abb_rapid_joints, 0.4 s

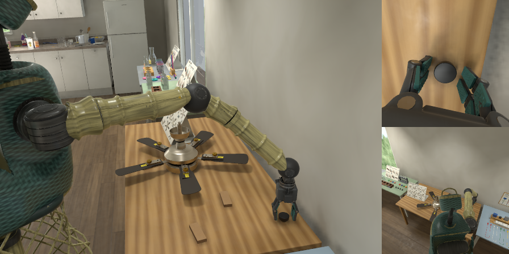R joints 93 14 -34 58 -132 48 87, 808 -655 792, 0 0 -100, 63 -78 0, 66. Torso joints 787. Base. Camera -285 -1203 1708, 65 66 -39, 70 -72 -4
MoveAbsJ [93.1,14.5,-34.4,57.8,-131.6,47.6,87.1], vmax, fine, tool0;
g_MoveTo 66.1;
Set_torso [786.9];
Set_base [0.0,0.0,0.0];

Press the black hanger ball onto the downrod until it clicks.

MoveAbsJ [91.9,14.7,-34.2,56.9,-131.0,47.2,87.0], vmax, fine, tool0;
Set_base [0.1,0.0,0.0];
